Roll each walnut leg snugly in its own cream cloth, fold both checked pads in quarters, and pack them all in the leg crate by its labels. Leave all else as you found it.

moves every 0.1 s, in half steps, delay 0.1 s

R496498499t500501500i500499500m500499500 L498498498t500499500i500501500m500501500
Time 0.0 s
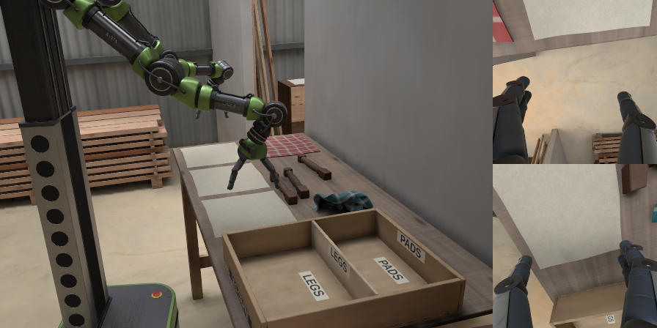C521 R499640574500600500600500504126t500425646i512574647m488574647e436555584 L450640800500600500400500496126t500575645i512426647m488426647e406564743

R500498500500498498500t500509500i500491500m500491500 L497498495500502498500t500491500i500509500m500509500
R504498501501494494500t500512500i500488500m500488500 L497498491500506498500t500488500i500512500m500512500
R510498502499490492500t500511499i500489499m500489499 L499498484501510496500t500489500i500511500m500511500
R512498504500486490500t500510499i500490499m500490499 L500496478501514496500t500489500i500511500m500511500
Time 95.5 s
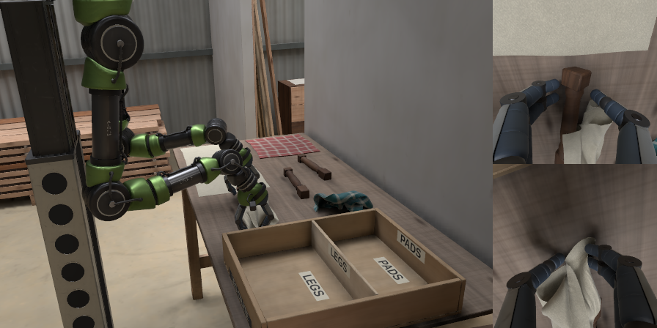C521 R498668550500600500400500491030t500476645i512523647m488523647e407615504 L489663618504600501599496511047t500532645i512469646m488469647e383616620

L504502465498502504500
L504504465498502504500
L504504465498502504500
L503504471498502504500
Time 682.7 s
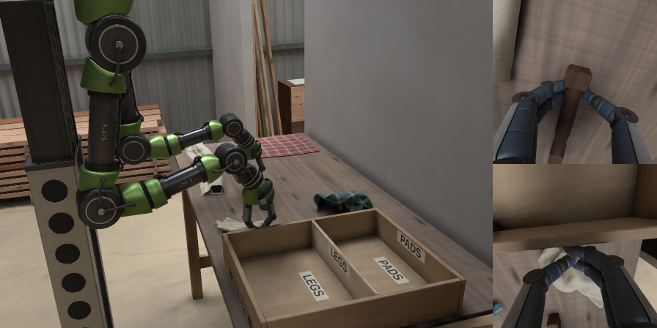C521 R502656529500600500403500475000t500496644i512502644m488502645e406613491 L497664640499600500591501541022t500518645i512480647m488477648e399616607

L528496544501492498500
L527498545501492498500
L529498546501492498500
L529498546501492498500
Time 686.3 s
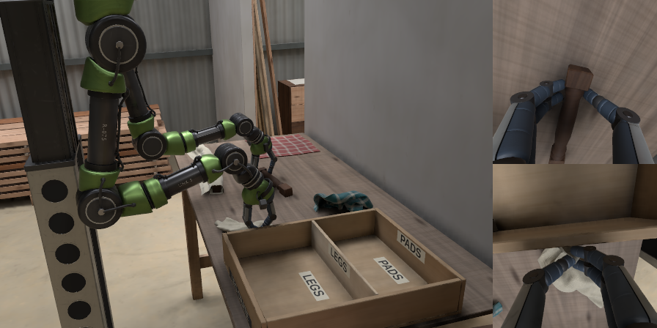C521 R502656529500600500403500475000t500496644i512502644m488502645e406613491 L511666662511599506585488551028t500521646i512478647m488474649e411615613

Lt500510499i500492499
Lt500508500m500497498
Lm500500499
Li500499500
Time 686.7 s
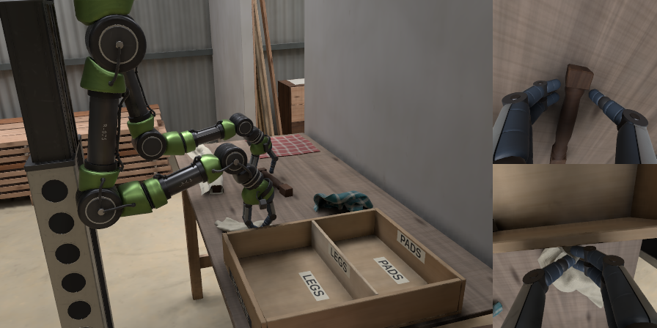C521 R502656529500600500403500475000t500496644i512502644m488502645e406613491 L510666661511599506585488551044t500530645i512470647m488469647e411615613

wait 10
R498496499 L498496499
R498486499e502488501 L498486499e500486500
R498470499e502472501 L498470499e500470500
R498454499e504456502 L498452499e502456501
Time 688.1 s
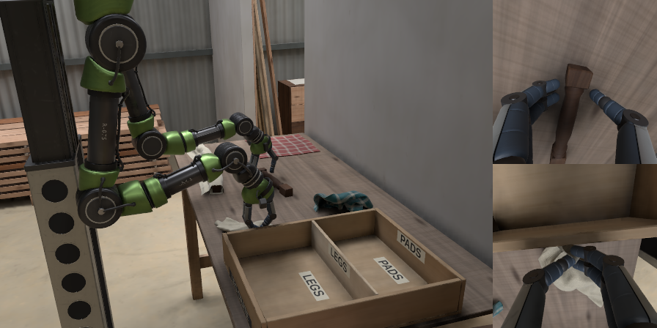C521 R502655529500600500403500475000t500496644i512502644m488502645e406613491 L511664661511599506585488551045t500531645i512470647m488469647e411615613

R498440499e504450502 L498440499e502448501
R498434499e504448502 L498434499e502446501
R498438499e504448502 L498436499e502446501
R498444499e504448502 L498442499e502446501
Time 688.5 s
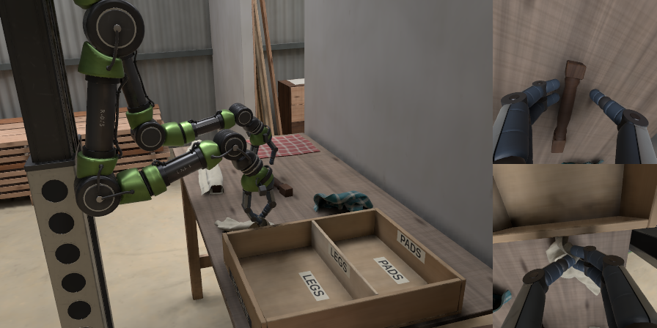C521 R502645529500600500403500475000t500496644i512502644m488502645e406605491 L510655661511599506585488551045t500531645i512470647m488469647e411607613

R498446499e502448501 L498446499e502446501
R498448499e502448501 L498446499e502446501
R498448499e502448501 L498448499e502446501
R498448499e502448501 L498448499e502446501
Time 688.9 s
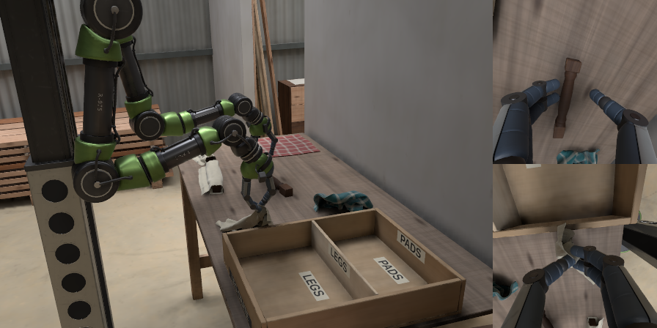C521 R502636529500600500403500475000t500496644i512502644m488502645e406596491 L510646662511599506585488551045t500531645i512470647m488469647e411598613

R498446499e502448501 L498446499e502446501
R498448499e502448501 L498446499e502446501
R498452499e502448501 L498450499e500446500
R498462499e500448500 L498462499e500448500
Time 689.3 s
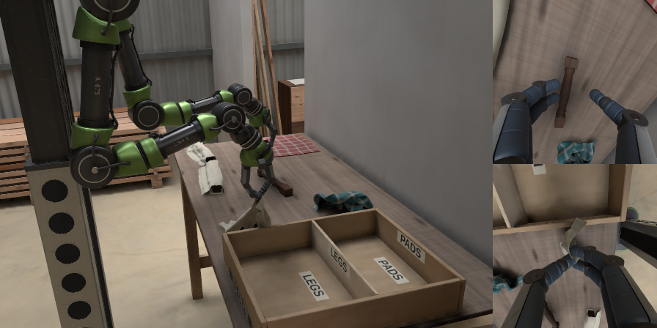C521 R502627529500600500403500475000t500496644i512502644m488502645e406588491 L510637662511599506585488551045t500531645i512470647m488469647e411589613

L498476499
hold
hold
R499496497
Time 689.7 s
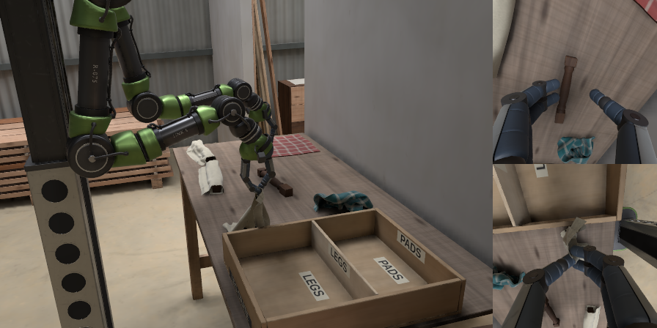C521 R502624529500600500403500475000t500496644i512502644m488502645e406581491 L510633662511599506585488551045t500531645i512470647m488469647e411582613

hold
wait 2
R497494501 L496496494t500503500i500497500m500498500
R498488504 L496496490
R500482506 L495494481i500498500
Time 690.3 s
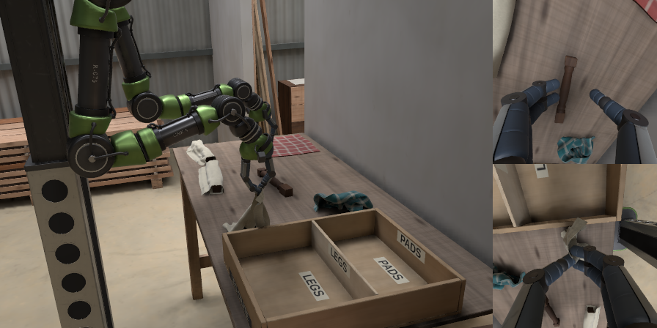C521 R502624528500600500403500475000t500496644i512502644m488502645e406581491 L510633661511599506585488551045t500532645i512469647m488469647e411583613

R501476509501500498500 L495490476500502500500
R502470512502500496500 L494486467
R503462514 L492484462501502498500
R503456519502500496500 L490484455501504498500
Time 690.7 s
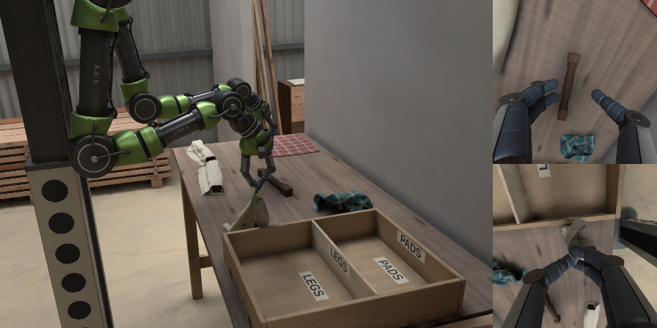C521 R502620530501600500403501475000t500496644i512502644m488502645e407581491 L510632658511599506586488550049t500534645i512467647m488468647e409583611

R502454520502500496500 L488484450
R502454522502500494500 L489484448500504500500
R504454523500500494500 L487484447500504500500
R505454524500500494500 L487484447
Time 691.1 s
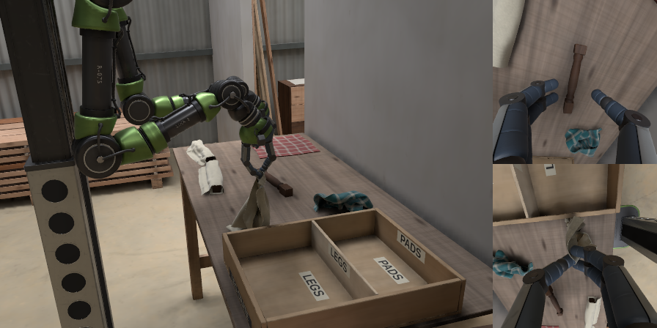C521 R503613533503600501403504475000t500496644i512502644m488502645e410582492 L508630650511599507587487548049t500534645i512467647m488468647e405583609

R505454526502500494500 L486484449501504498500
R505454526 L485486446
R505454526502500494500 L486484449501506498500
R504456528 L484486448500506500500
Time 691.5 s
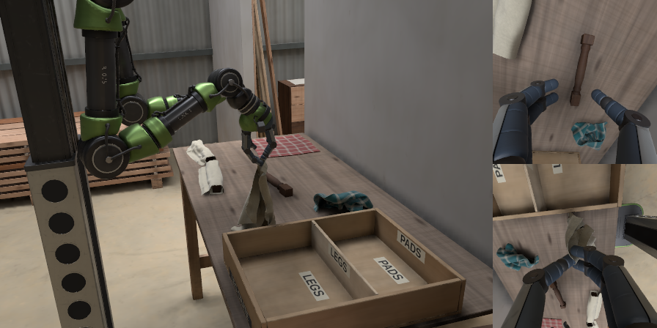C521 R505606538507600502403507475000t500496644i512502644m488502645e414583493 L507627641512599507587486546049t500534645i512467647m488468647e401584607

R506458528502500494500 L484486448498506499500
R505458530502500494500 L483488448498506499500
R505458530 L483488448500506500500
R506458533500500496500 L483488448500506500500
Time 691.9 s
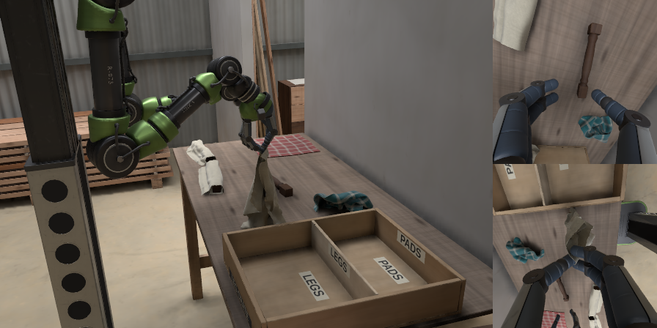C521 R506599542510599503404510475000t500496644i512502644m488502645e418583495 L504625633513599506589486544049t500534645i512467647m488468647e397584606

R506458533500500494500 L483488448500506500500
R508460533 L480490449499506502500
R506462533502500494500 L480488449500506500500
R507464535 L481490451500506500500
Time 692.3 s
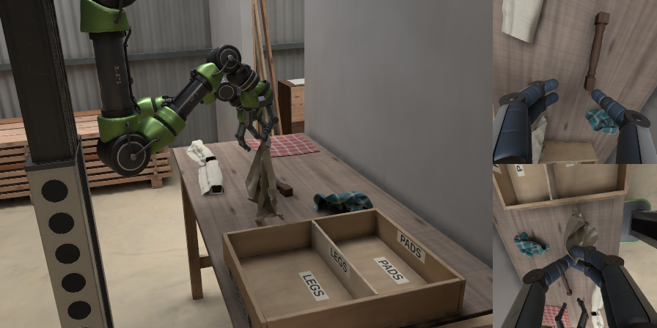C521 R507592548513599503404513476000t500496644i512502644m488502645e424584498 L501623624513599506590486540049t500534645i512467647m488468647e393584606

R506466533502500496500 L480490453500506500500
R506470528502500496500 L482492458
R504476523502500496500 L486492466498504499500
R501482518 L488496476
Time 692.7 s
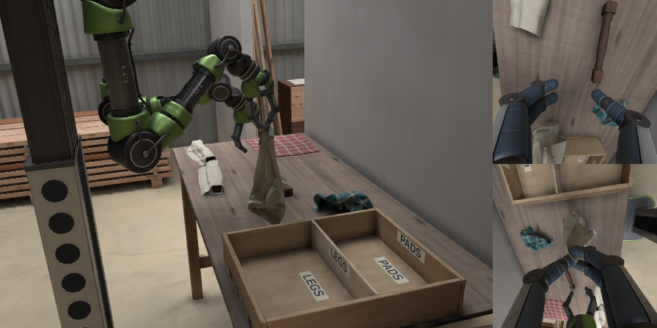C521 R509586554515599504404515476000t500496644i512502644m488502645e429584502 L499622616513599506592486537049t500534645i512467647m488468647e390583606

R501486513 L490498481
R501490509501500498500 L494498489
R499496502
hold
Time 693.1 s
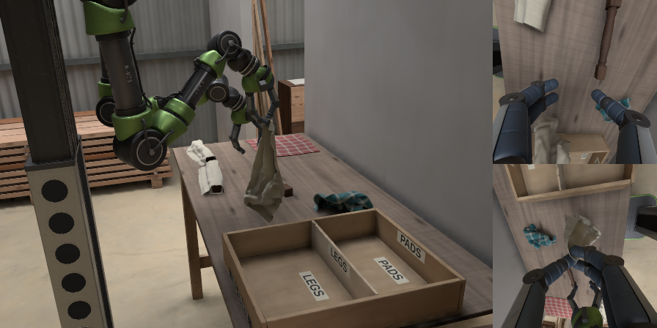C521 R509584556516599504404517476000t500496644i512502644m488502645e432583504 L497621613513599505592486536049t500534645i512467647m488468647e388583607

hold
hold
hold
hold
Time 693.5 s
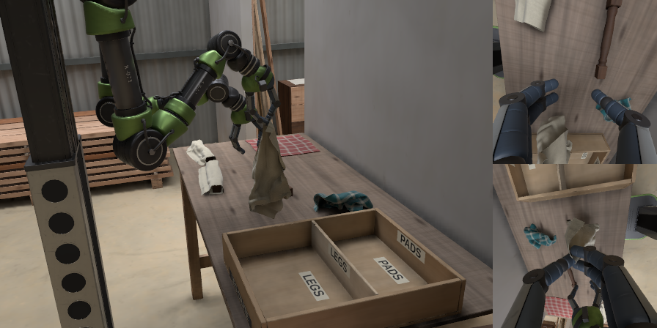C521 R510584556516599504404517476000t500496644i512502644m488502645e431583504 L497621612513599505592486536049t500534645i512467647m488468647e388583607

R496498498
hold
hold
R496498498
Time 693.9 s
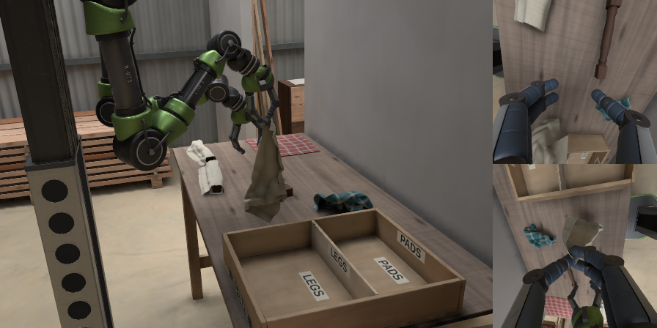C521 R509584556516599504404517476000t500496644i512502644m488502645e431583504 L497621613513599505592486536049t500534645i512467647m488468647e388583607

hold
hold
hold
hold
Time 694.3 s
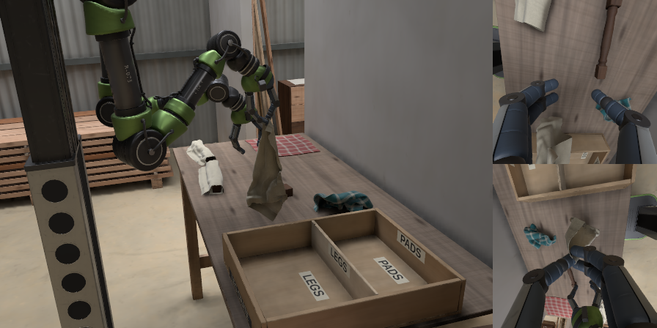C521 R509584556516599504404517476000t500496644i512502644m488502645e431584504 L497621613513599505592486536049t500534645i512467647m488468647e388583607

hold
hold
hold
hold
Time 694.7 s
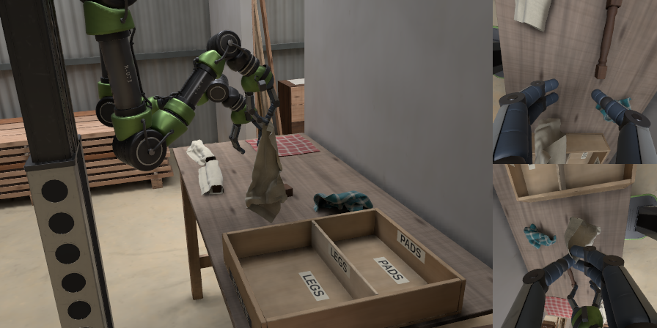C521 R509584556516599504404517476000t500496644i512502644m488502645e431584504 L497621613513599505592486536049t500534645i512467647m488468647e388583607

hold
hold
hold
hold
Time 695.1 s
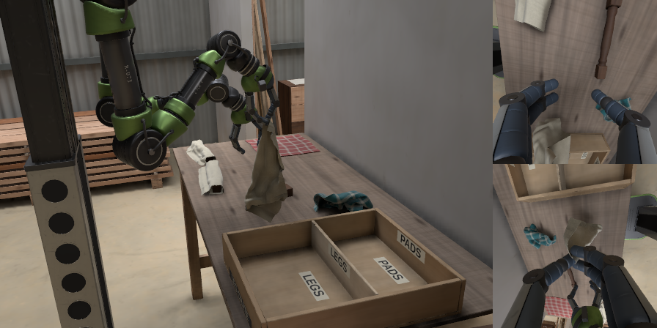C521 R509584556516599504404517476000t500496644i512502644m488502645e431584504 L497621613513599505592486536049t500534645i512467647m488468647e388583607

hold
hold
hold
hold
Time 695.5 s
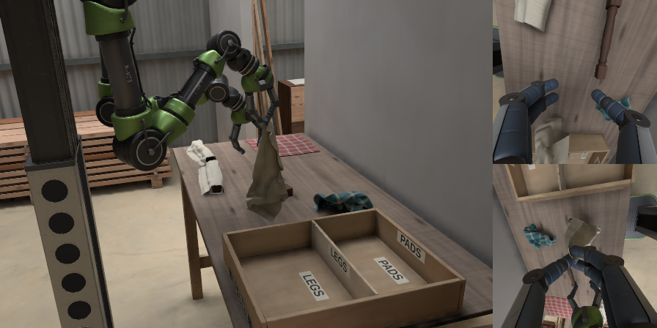C521 R509584556516599504404517476000t500496644i512502644m488502645e431584504 L497621613513599505592486536049t500534645i512467647m488468647e388583607

hold
hold
hold
hold
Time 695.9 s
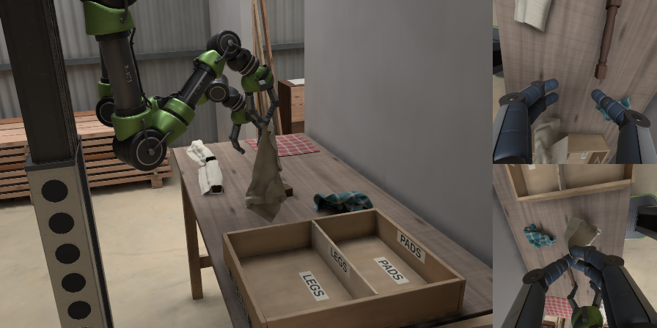C521 R509584556516599504404517476000t500496644i512502644m488502645e431584504 L497621613513599505592486536049t500534645i512467647m488468647e388583607

hold
hold
hold
hold
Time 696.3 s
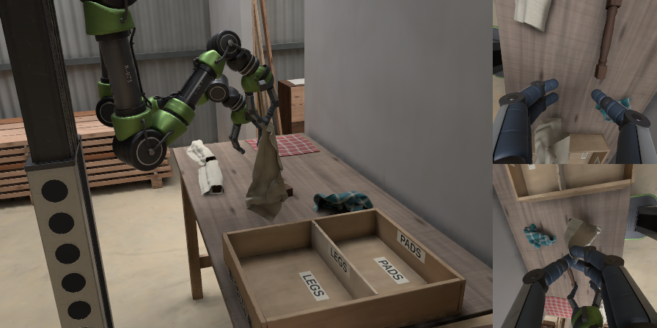C521 R509584556516599504404517476000t500496644i512502644m488502645e431584504 L497621613513599505592486536049t500534645i512467647m488468647e388583607

hold
hold
hold
hold
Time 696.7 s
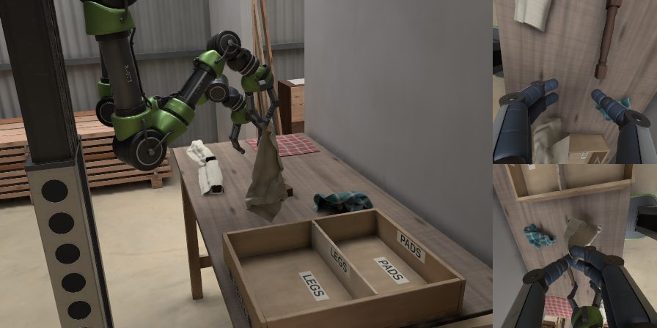C521 R509584556516599504404517476000t500496644i512502644m488502645e431584504 L497621613513599505592486536049t500534645i512467647m488468647e388583607

hold
hold
hold
hold
hold
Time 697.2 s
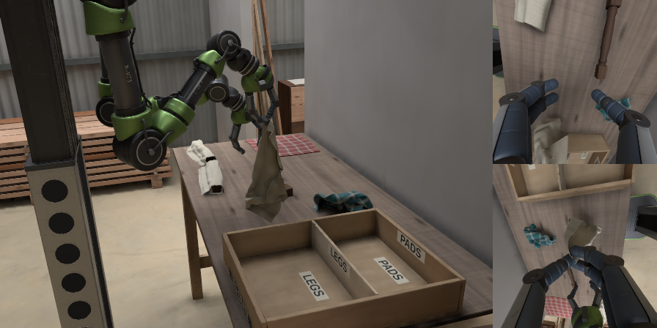C521 R509584556516599504404517476000t500496644i512502644m488502645e431584504 L497621613513599505592486536049t500534645i512467647m488468647e388583607

hold
hold
hold
hold
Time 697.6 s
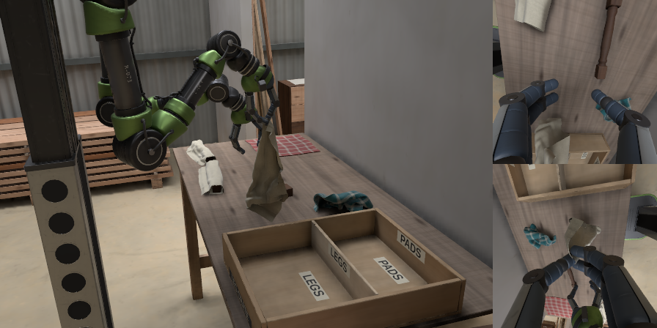C521 R509584556516599504404517476000t500496644i512502644m488502645e431584504 L497621613513599505592486536049t500534645i512467647m488468647e388583607

L499496493498502499500t500501500i500499500m500498500
L498494488496502500500t500502500i500498500m500497500
L500492478492502499500
L501488472487502499500
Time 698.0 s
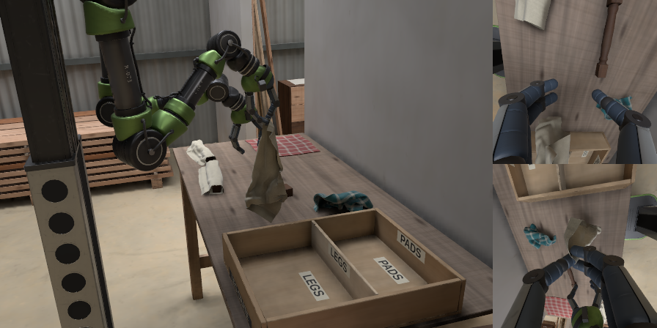C521 R509584556516599504404517476000t500496644i512502644m488502645e431584504 L497621611513599503592486536052t500535645i512466647m488466647e388583607

L500486463484502498500t500501500i500499500
L500484457479502498500
L501484455477504497500
L502482453477504497500
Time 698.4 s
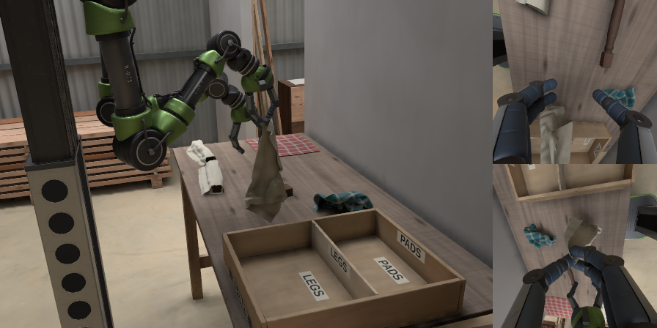C521 R509584556516599504404517476000t500496644i512502644m488502645e431584504 L498619605514599494593489536053t500536645i512466647m488465647e389583607

L502484453478504495500
L503484451477502497500
L503486451477502497500
L503486451477504497500
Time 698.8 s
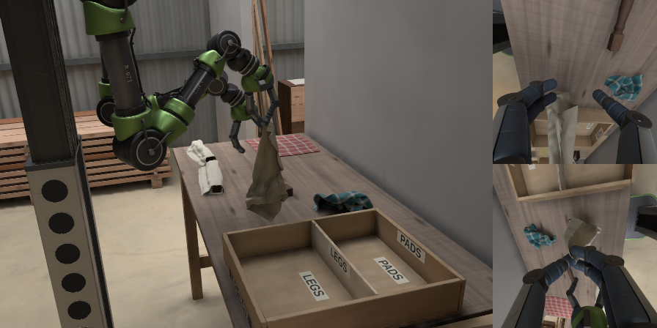C521 R509584556516599504404517476000t500496644i512502644m488502645e431584504 L498616597516597481593492536054t500536645i512465647m488465647e389583607

L503488451477504497500
L502488453475504498500
L502488453475504498500
L502488453477506499500
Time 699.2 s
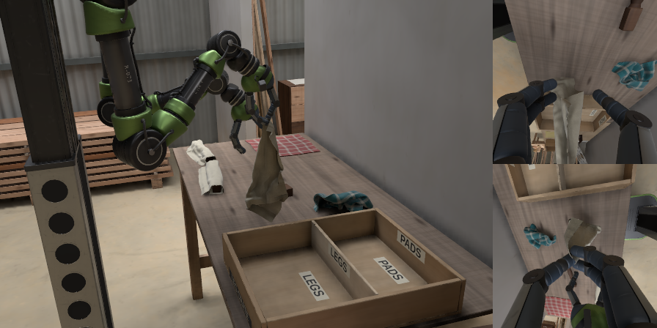C521 R509584556516599504404517476000t500496644i512502644m488502645e431584504 L499614589516593467594495534054t500536645i512465647m488465647e390583607

L503490456479506498500
L501492460481504499500
L501494470485502500500
L500494478489502500500
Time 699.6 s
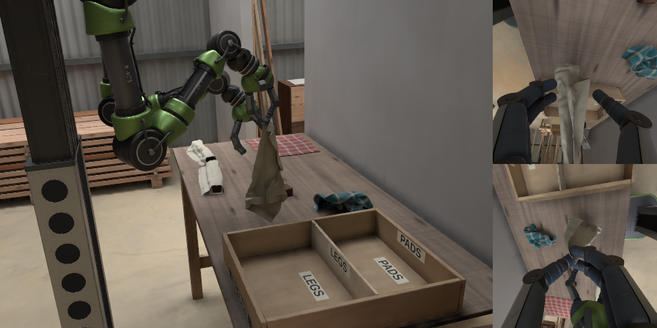C521 R509584556516599504404517476000t500496644i512502644m488502645e431584504 L500613581516588456595499532054t500536645i512465647m488465647e390583607

L499496487
hold
L499498497498500499500
hold
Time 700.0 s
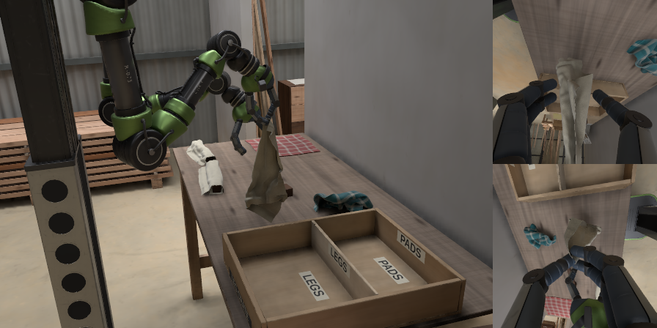C521 R509584556516599504404517476000t500496644i512502644m488502645e431584504 L500612579516587453595500531054t500536645i512465647m488465647e391583607

hold
hold
L498502495t500495500i500505500m500505500
L499506491
L500512485t500495500i500505500m500505500
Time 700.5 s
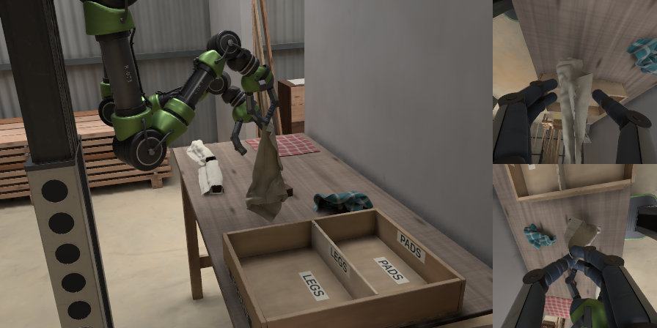C521 R509584556516599504404517476000t500496644i512502644m488502645e431584504 L500612579516587452595500532049t500534645i512467647m488467647e391583607

L502516479m500503499
L504518476t500489497i500508498m500509498
L504520476t500496499i500503499m500504499
L505520476t500490498i500508499m500508499
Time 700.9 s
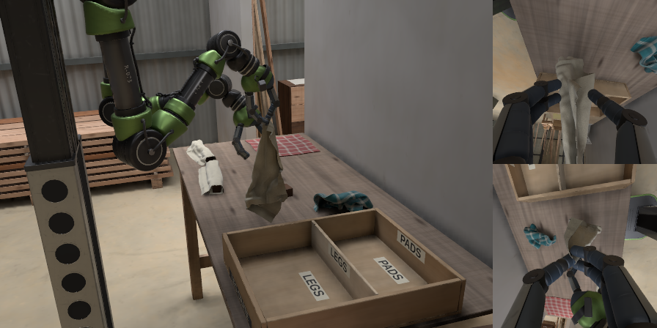C521 R509584556516599504404517476000t500496644i512502644m488502645e431584504 L501615575516587453595500532035t500526644i512474646m488474646e391584607

L504520476t500504502i500497501m500497501
L504520476i500497501
L504520476
L502516479t500503500
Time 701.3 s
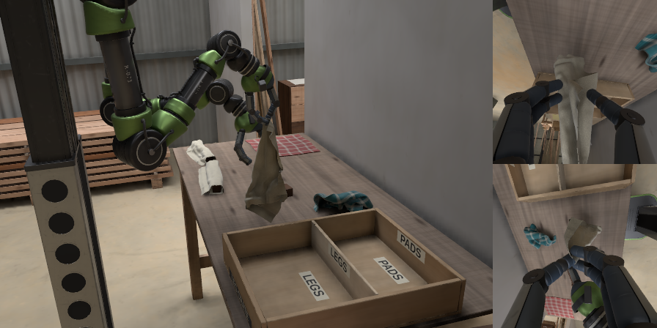C521 R509584556516599504404517476000t500496644i512502644m488502645e431584504 L502619572516587453595500532037t500527646i512473646m488473646e392584607

L502512484
hold
hold
hold
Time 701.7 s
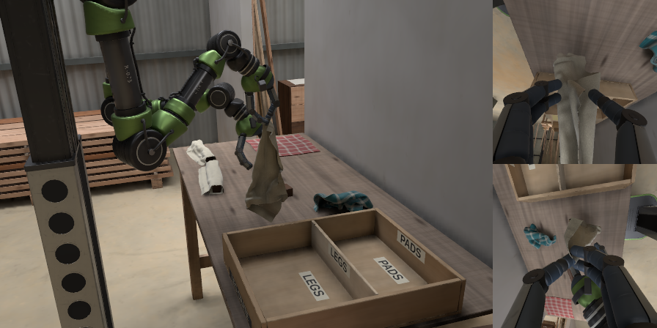C521 R509584556516599504404517476000t500496644i512502644m488502645e431584504 L503621569516587453595500532040t500529645i512473646m488472647e393584607

hold
Lt500495500i500505500m500505500
hold
Li500505500m500505500
Lt500495500i500505500m500505500
Li500505500m500505500
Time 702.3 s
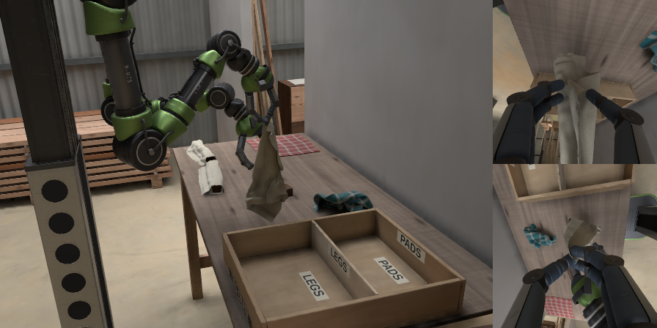C521 R509584556516599504404517476000t500496644i512502644m488502645e431584504 L503621569516587453595500532031t500525645i512477646m488477647e393584607

Lt500495500i500505500m500505500
Lt500495500i500505500m500505500
Lt500495500i500505500m500505500
Lt500495500i500505500m500505500
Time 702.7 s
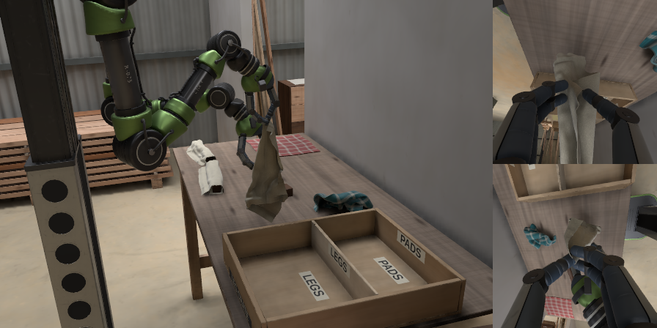C521 R509584556516599504404517476000t500496644i512502644m488502645e431584504 L503621569516587453595500532020t500519645i512483646m488482647e393584607

Lt500495500i500505500m500505500
Lt500495500i500505500m500505500
Lt500495500i500505500m500505500
Lt500495500i500505500m500505500
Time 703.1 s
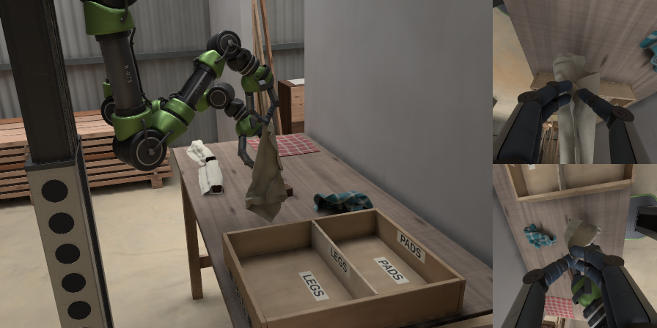C521 R509584556516599504404517476000t500496644i512502644m488502645e431584504 L503621569516587453595500532008t500513645i512488647m488488647e393584607

Lt500495500i500505500m500505500
Lt500495500i500505500m500505500
Lt500495500i500505500m500505500
Lt500495500i500505500m500505500
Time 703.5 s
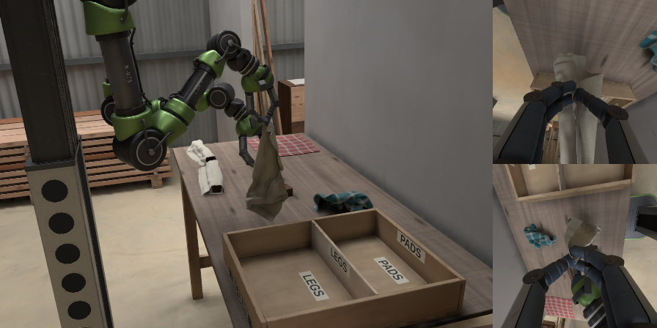C521 R509584556516599504404517476000t500496644i512502644m488502645e431584504 L503621569516587453595500532000t500507645i512494647m488494647e393584607

Li500503499m500503499
Lt500495498i500505498m500505498
Lt500491495i500508496m500508496
Lt500489495i500510496m500510496
